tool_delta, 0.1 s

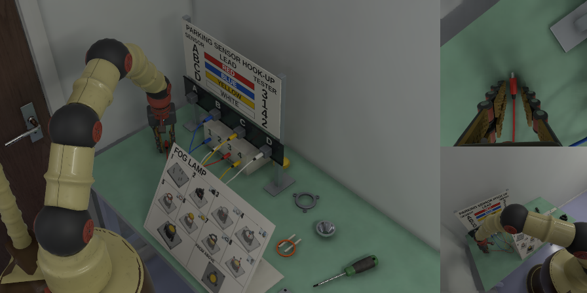R -252 1474 1561, -1 99 10, 99 0 13, 26. Camera 1496, -3 69 72, 100 4 0

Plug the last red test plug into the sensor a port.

R499500503500500500474
